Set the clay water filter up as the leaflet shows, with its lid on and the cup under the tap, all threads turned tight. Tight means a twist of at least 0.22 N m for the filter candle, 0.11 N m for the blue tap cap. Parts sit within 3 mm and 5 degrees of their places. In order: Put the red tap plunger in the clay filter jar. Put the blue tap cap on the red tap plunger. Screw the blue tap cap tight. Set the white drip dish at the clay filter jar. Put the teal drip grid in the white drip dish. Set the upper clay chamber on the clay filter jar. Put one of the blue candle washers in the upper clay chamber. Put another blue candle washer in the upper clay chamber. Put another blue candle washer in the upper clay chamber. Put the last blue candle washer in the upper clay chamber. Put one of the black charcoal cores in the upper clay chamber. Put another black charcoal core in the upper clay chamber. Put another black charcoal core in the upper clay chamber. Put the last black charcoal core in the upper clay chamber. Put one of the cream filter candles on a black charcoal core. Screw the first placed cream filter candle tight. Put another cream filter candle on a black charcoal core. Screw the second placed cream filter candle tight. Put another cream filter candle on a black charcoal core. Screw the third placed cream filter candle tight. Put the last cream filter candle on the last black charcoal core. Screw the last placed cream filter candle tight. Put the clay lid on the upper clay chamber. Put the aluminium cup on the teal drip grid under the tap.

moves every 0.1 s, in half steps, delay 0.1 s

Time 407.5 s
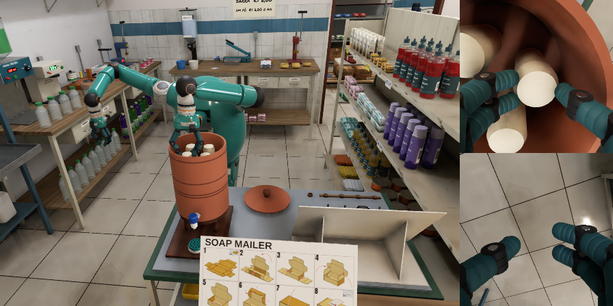C528 R324672613500600500592500462028t500477645i512522646m488522647e332595685 L458627490492599493403490476031t500525646i512477646m488478646e519594537

L500506498489600493500
L500506498491604493500
L502506498491604491500
L502506498489602491500t500493498i500505499m500505499
L500506498489602493500
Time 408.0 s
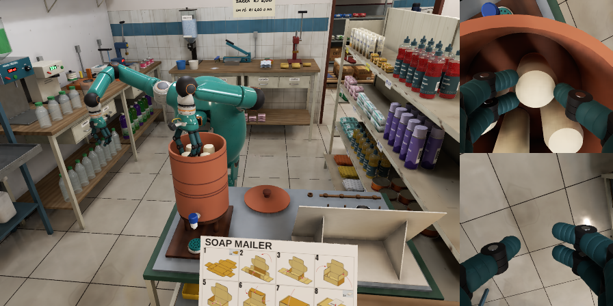C528 R324672613500600500592500462028t500477645i512522646m488522647e332595685 L458627490491599493425498566030t500524645i512476646m488477646e519595537

L502506496491600493500
L500506496491602491500
L500506496489602491500
L500506496489602493500
L500506496491602493500
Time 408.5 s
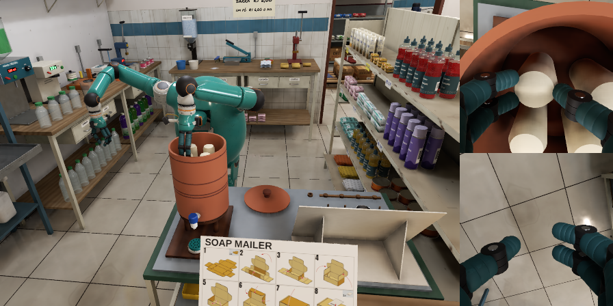C528 R324672613500600500592500462028t500477645i512522646m488522647e332595685 L458627490491599493512508599029t500523645i512477646m488477646e519596536

L500508496491596493500
L498508496493558495500
L498506498496520498500t500498500i500502499m500504499
L498506498498504500500
hold
